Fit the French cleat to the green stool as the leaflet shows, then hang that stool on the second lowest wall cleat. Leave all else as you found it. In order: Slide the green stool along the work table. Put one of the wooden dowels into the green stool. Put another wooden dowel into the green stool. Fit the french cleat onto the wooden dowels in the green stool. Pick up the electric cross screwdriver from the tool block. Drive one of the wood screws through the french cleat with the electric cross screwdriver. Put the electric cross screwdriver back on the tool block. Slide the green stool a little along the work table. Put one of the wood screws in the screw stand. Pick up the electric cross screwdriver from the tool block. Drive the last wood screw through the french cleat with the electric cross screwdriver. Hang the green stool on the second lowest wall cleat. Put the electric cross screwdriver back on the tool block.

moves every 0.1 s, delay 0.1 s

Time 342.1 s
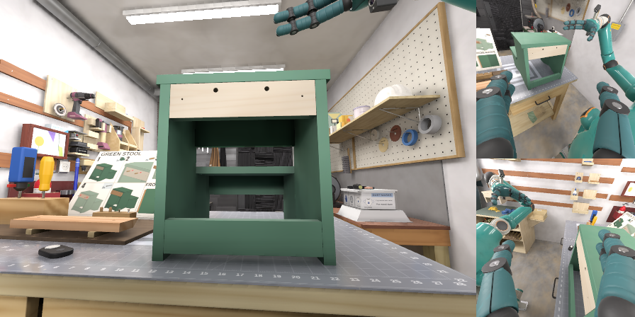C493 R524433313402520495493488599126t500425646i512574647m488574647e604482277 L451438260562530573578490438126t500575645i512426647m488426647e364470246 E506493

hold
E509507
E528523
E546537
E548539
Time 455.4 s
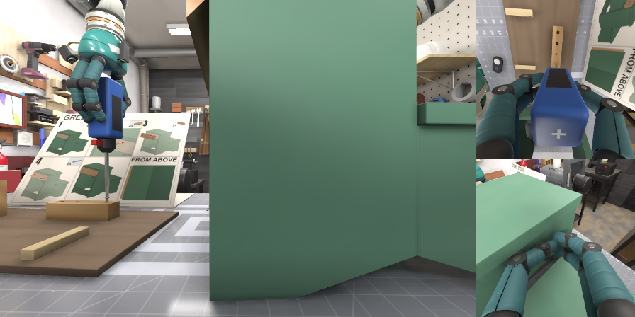C500 R542461353433546558565500576000t500497642i512504647m488503647e596471255 L441481344498600500508500600035t500529645i512476646m488476646e395434285 E525500

hold
L498498499
L498494499
L499491500
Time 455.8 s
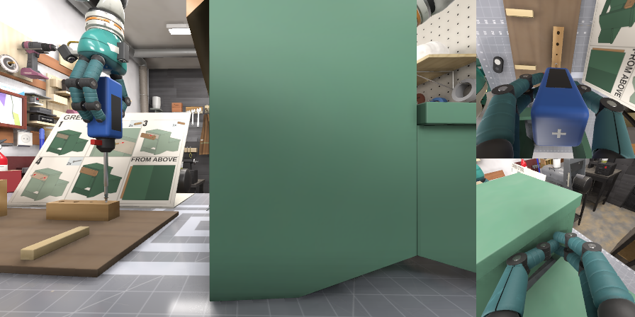C500 R542461352433547558565500576000t500497642i512504647m488503647e596471255 L441480343498600500507500600035t500529645i512476646m488476646e395434285 E525500

L499489500
L499487500
L499484500
L499483500
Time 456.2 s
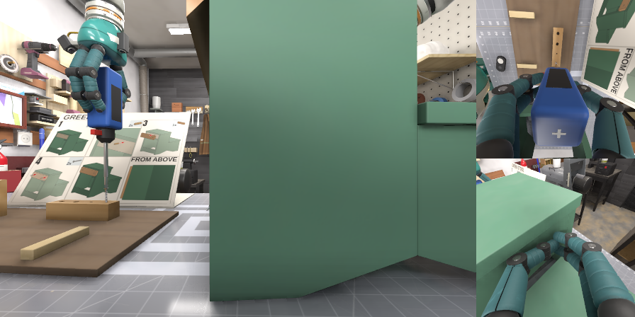C500 R542461352433547558565500576000t500497642i512504647m488503647e596471255 L441475344498600500508500600035t500529645i512476646m488476646e397432284 E525500

L498484500
L498490499
L499496499
hold
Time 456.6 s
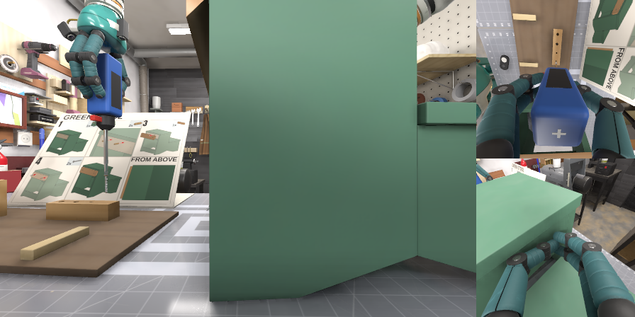C500 R542461352433547558565500576000t500497642i512504647m488503647e596471255 L441470343498600500508500600035t500529645i512476646m488476646e398430284 E525500

hold
L501491492
L504483485500499499500
L502485489498497494500
L497492498495494488500
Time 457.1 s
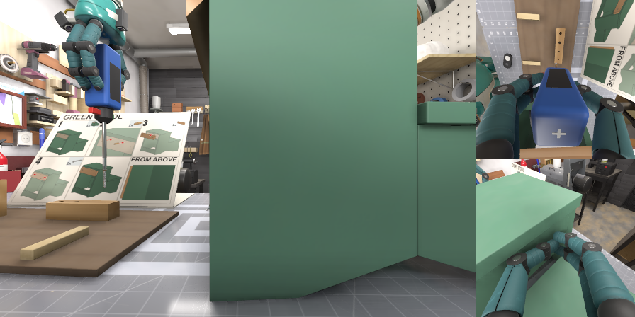C500 R542461352433547558565500576000t500497642i512504647m488503647e596471255 L442466340500600500507500600035t500529645i512476646m488476646e397430282 E525500

L494496502494492485500
L494497503495492484500
L494498503495493485500
L493498502495493485500
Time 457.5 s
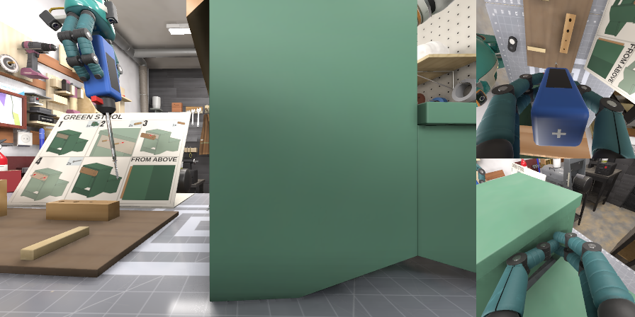C500 R542461352433547558565500576000t500497642i512505647m488503647e596471255 L441464340523597493496508600035t500529645i512476646m488476646e392435283 E525500

L493499503495492485500m500530486
L493500503494492485500
L494500503494493485500
L494499503495493485500
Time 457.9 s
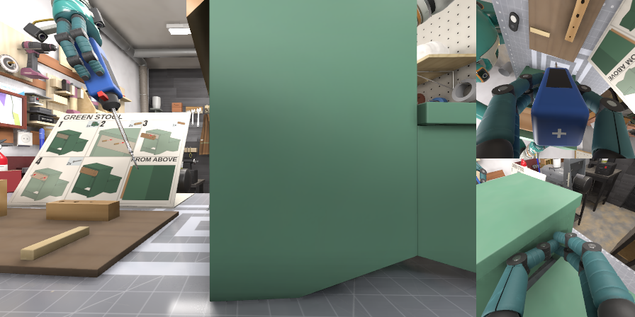C500 R542461352433547558565500576000t500497642i512505647m488503647e596471255 L439464341545588489488519597035t500529645i512476646m488477646e386441283 E525500

L494499503495492485500
L494499502494492485500
L495499502494492485500
L495499503494492485500
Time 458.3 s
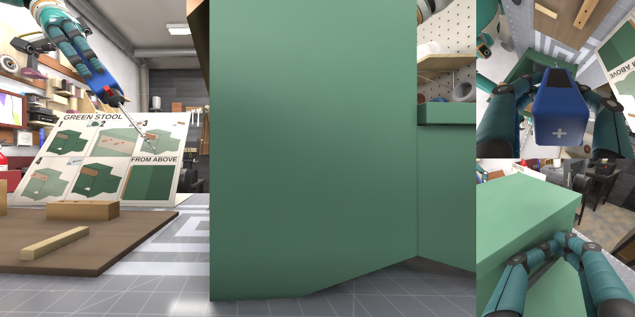C500 R542461352433547558565500576000t500497642i512505647m488503647e596471255 L438463343566574488482531593035t500529645i512476646m488477646e380448281 E525500

L495498504494493485500
L494498505494493485500
L494498506494493485500
L493498507494493485500
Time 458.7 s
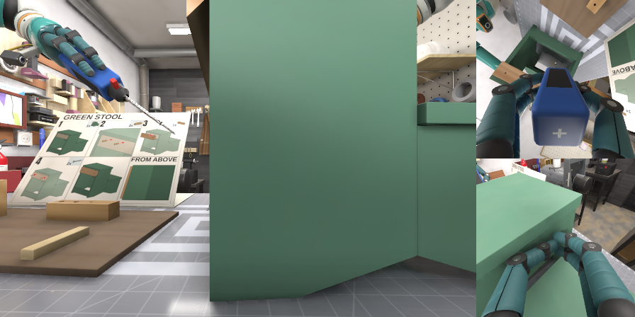C500 R542461352433547558565500576000t500497642i512505647m488503647e596471255 L437462345582557491480543588035t500529645i512477646m488477646e376455280 E525500

L493499508494493485500
L493499509494493485500
L493499510494494484500
L493500509494494484500e496506496
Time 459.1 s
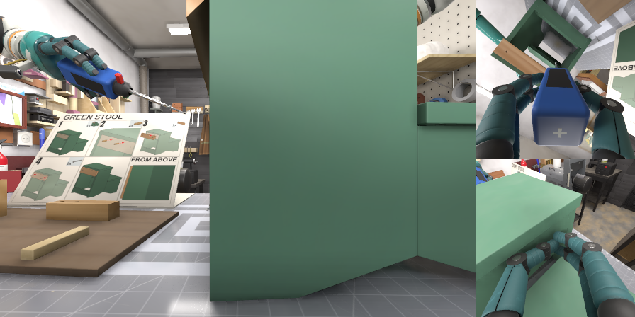C500 R542461352433547558565500576000t500497642i512505647m488503647e596471255 L435462348592538495482554582035t500529645i512477646m488477646e373459279 E525500

L494500508494494485500
L496501507494494485500
L499500505495495487500
L500501503495497490500
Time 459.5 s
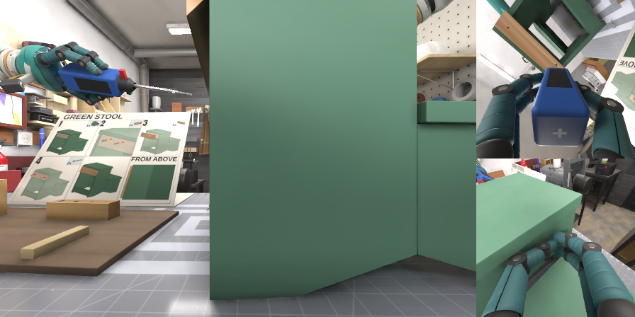C500 R542461352433547558565500576000t500497642i512505647m488503647e596471255 L433461353599513502490566574035t500529645i512477646m488477645e370463277 E525500

L500500501497498493500
L500500501498498495500
L500500500499499496500
L499500500499499498500
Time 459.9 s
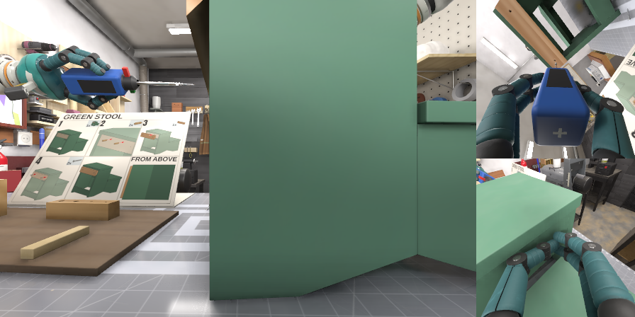C500 R542461352433547558565500576000t500497642i512505647m488503647e596471255 L434461354600504505494570571035t500529645i512477646m488477645e369465276 E525500

hold
hold
hold
hold
hold
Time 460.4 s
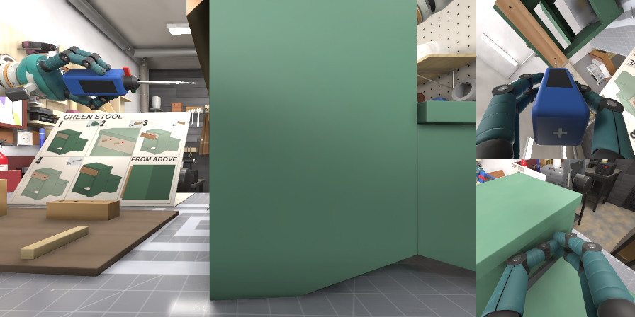C500 R542461352433547558565500576000t500497642i512505647m488503647e596471255 L434461354600502505495571570035t500529645i512477646m488477645e369466276 E525500

hold
hold
L502500499
L505500498
L506500498
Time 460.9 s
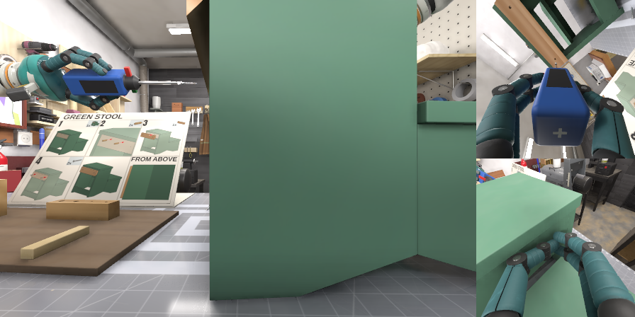C500 R542461352433547558565500576000t500497642i512505647m488503647e596471255 L436461353600502505495571570035t500529645i512477646m488477645e369466275 E525500

L506500498
L506500498500501500500
L505500499
L505500499
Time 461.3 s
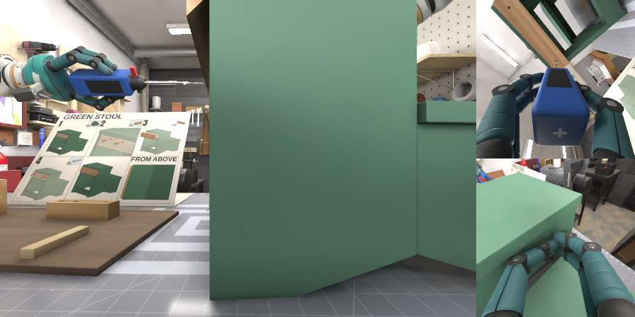C500 R542461352433547558565500576000t500497642i512505647m488503647e596471255 L439462353600502505495571570035t500529645i512477646m488477645e369466276 E525500

L505501499
L504500499
L502499500501500500500
L502499500
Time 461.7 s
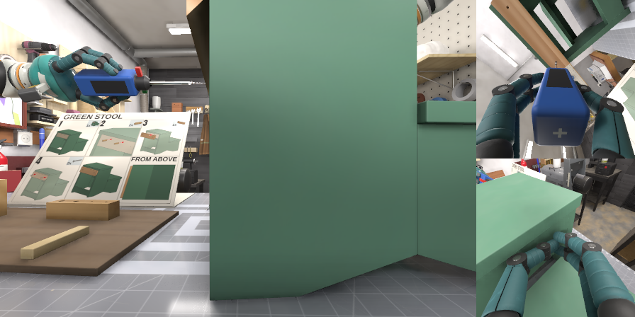C500 R542461352433547558565500576000t500497642i512505647m488503647e596471255 L441462353600502505495571570035t500529645i512477646m488477645e369465276 E525500

L502500500
L502500500
L503500500
L503499500t500464485i500529488m500530485
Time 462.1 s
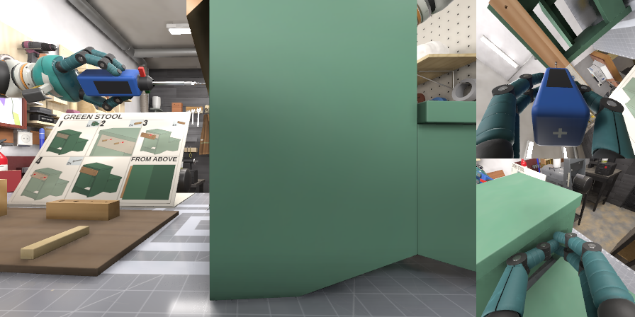C500 R542461352433547558565500576000t500497642i512505647m488503647e596471255 L443462353600502504495570571035t500529645i512477646m488477645e370465276 E525500

L502499500
L503499500
L505499500
R492500499 L505499500
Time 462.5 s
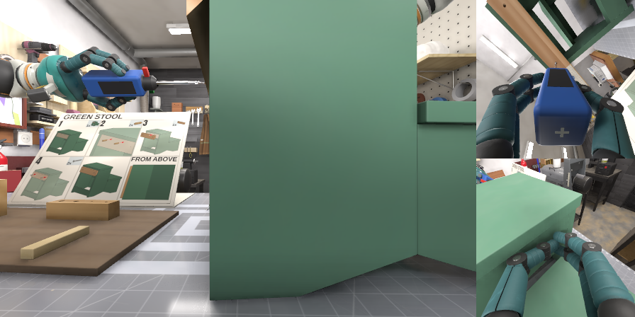C500 R542461352433547558565500576000t500497642i512505647m488503647e596471255 L445462353600502505495570571035t500530645i512477646m488477645e370464277 E525500

R491500499 L505500500
R490500498 L505500500
R490500498 L504500500
L502499500
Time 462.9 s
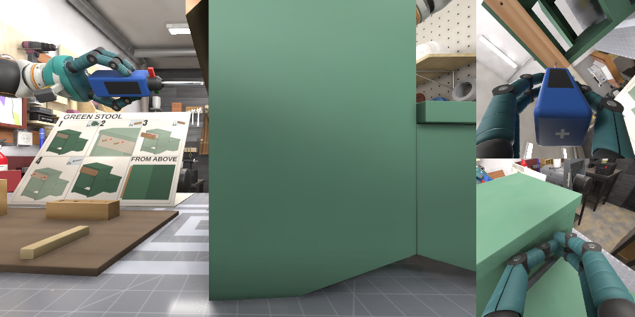C500 R542461352433547558565500576000t500497642i512505647m488503647e596471255 L447462353600503505495571571035t500530645i512477646m488478645e371463277 E525500

hold
hold
hold
hold
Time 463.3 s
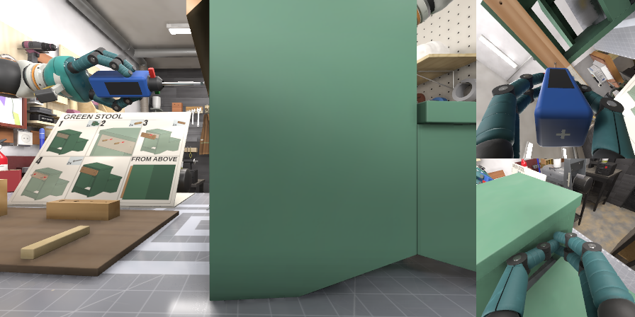C500 R542461352433547558565500576000t500497642i512505647m488503647e596471255 L447462353600503505495571571035t500530645i512477646m488478645e371463277 E525500

L504499499
L506499499
L508498498
L509498498
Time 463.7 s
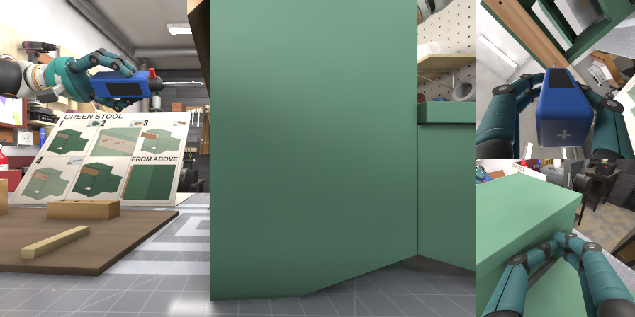C500 R542461352433547558565500576000t500497642i512505647m488503647e597471255 L448462353600502505495571570035t500530645i512478645m488478644e371463277 E525500

L510498499t500461482m500526491
hold
L510497498
L511498498
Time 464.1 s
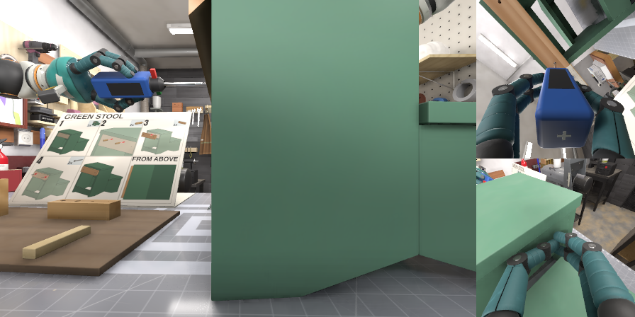C500 R542461352433547558565500576000t500497642i512505647m488503647e597471255 L448463354600502505495571570035t500529645i512477645m488477645e371463277 E525500

L511498498
L512497498
hold
hold
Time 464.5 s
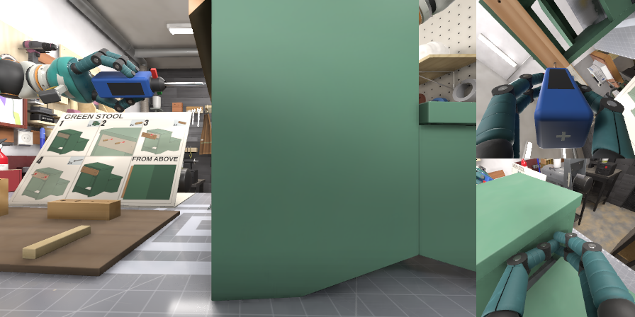C500 R542461352433547558565500576000t500497642i512505647m488503647e597471255 L448462354600502505495571570035t500529645i512477645m488477645e372463278 E525500

L512498498
hold
hold
hold
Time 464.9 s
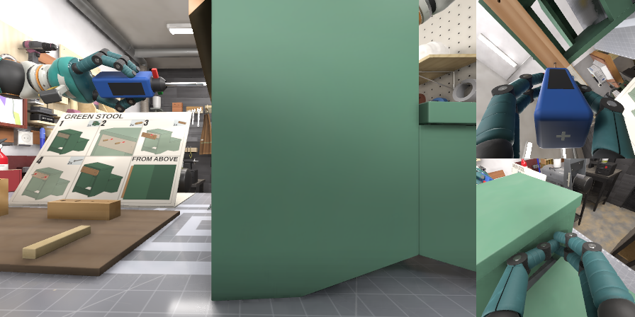C500 R542461352433547558565500576000t500497642i512505647m488503647e597471255 L449463354600502505495571570035t500529645i512477645m488477645e372463278 E525500

L512498498
hold
hold
L512497498
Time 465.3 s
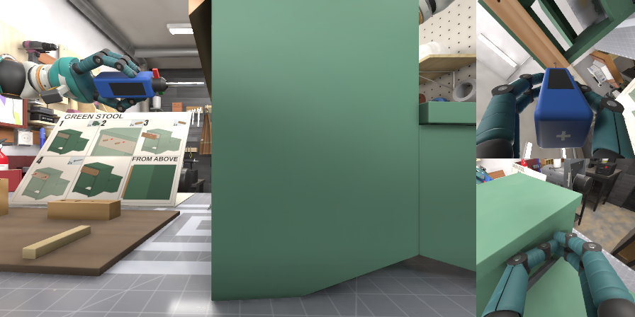C500 R542461352433547558565500576000t500497642i512505647m488503647e597471255 L449463354600502505495571570035t500529645i512477645m488477645e372462278 E525500

hold
L512498498
hold
hold
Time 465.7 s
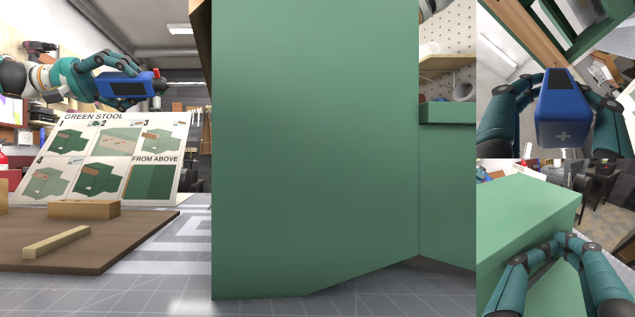C500 R542461352433547558565500576000t500497642i512505647m488503647e597471255 L450463354600502505495571570035t500529645i512477645m488477645e372462278 E525500

hold
L512498498
hold
hold
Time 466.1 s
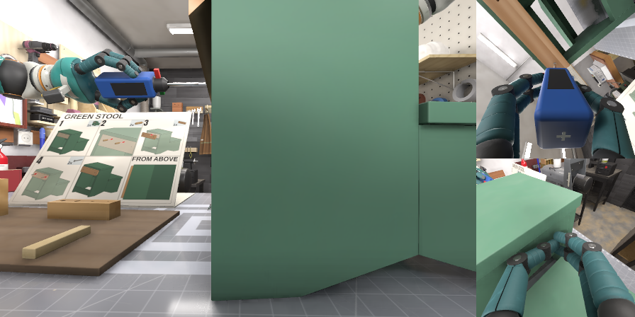C500 R542461352433547558565500576000t500497642i512505647m488503647e597471255 L450463354600502505495571570035t500529645i512477645m488477645e372462278 E525500

L512497498
hold
hold
L512498497
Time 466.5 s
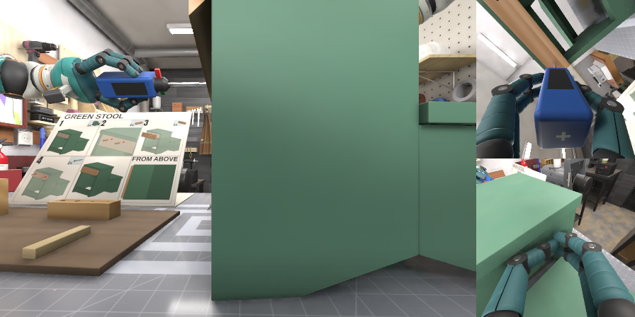C500 R542461352433547558565500576000t500497642i512505647m488503647e597471255 L450462354600502505495571570035t500529645i512477645m488477645e372462278 E525500

hold
hold
L512497498
hold
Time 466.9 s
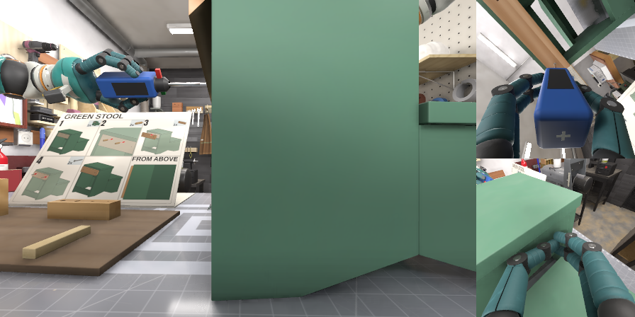C500 R542461352433547558565500576000t500497642i512505647m488503647e597471255 L450463354600502505495571570035t500529645i512477645m488477645e372462278 E525500

hold
L512498498
hold
hold
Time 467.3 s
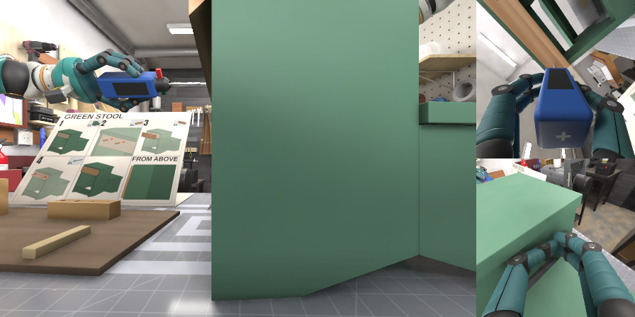C500 R542461352433547558565500576000t500497642i512505647m488503647e597471255 L451463354600502505495572570035t500529645i512477645m488477645e372462278 E525500

hold
hold
L512498497
hold
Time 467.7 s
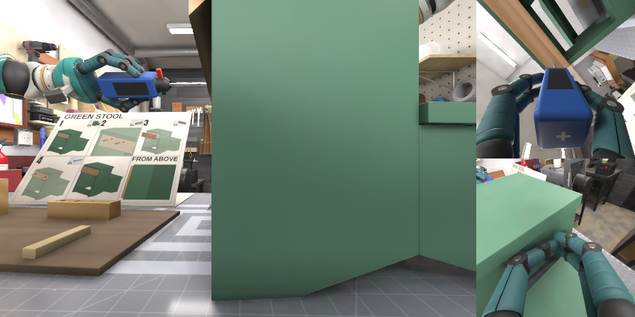C500 R542461352433547558565500576000t500497642i512505647m488503647e597471255 L451463354600502505495572569035t500529645i512477645m488478645e372462278 E525500

hold
L512497498
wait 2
R499500499i500495498 L501498497
R507500500t500496502i500498499m500500499 L490498496
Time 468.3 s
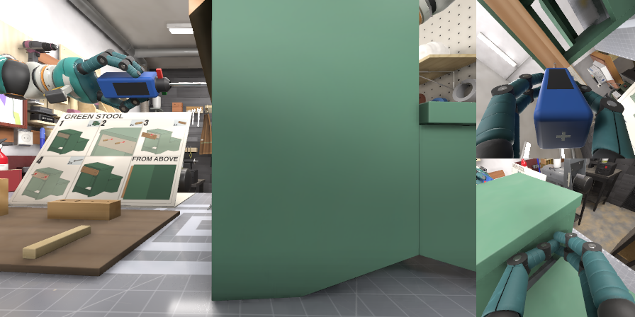C500 R542461352432547557565500576000t500497643i512504647m488503647e597471255 L450462353600502505495571570035t500529645i512477646m488477645e372462278 E525500

R516500500t500494502i500503499m500505499 L481498497
R519499499499500500500t500493502i500507500m500508500 L474499498501501501500
R513500495494500505500 L470499499503503507500
R506502489488499510500 L469498500506505513500
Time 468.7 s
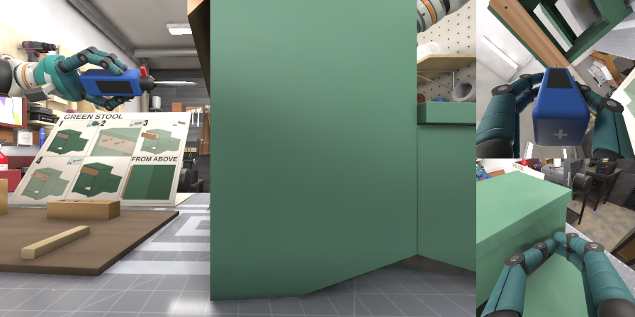C500 R549461351431547555564505577002t500490645i512508646m488508646e598471255 L440462353600506503494569572036t500529645i512477646m488477646e370464277 E525500

R504503485486499511500 L473497500508507515500
R504502484486499511500i500501500 L478497501508507515500
R503502483485499512500 L481497502508507516500
R503503484485499512500 L484497503508506517500
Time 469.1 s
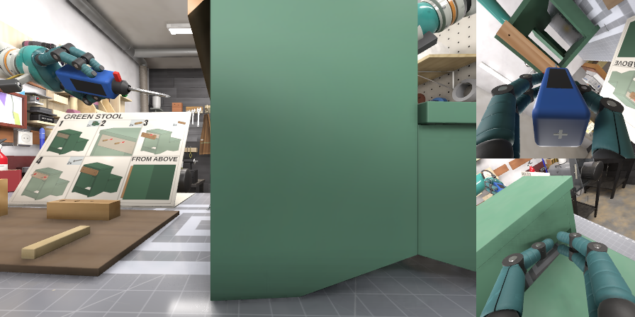C500 R550462344422544544560533573005t500488645i512510646m488510646e600473253 L429461353595529495486558581035t500529645i512477646m488477646e377454281 E525500

R503503485485499511500 L486497504508505517500
R502502487485499511500 L486498504508505516500t500463483m500528489
R501502489485499511500 L485498503508505516500
R501502490485499511500 L485498503508505516500
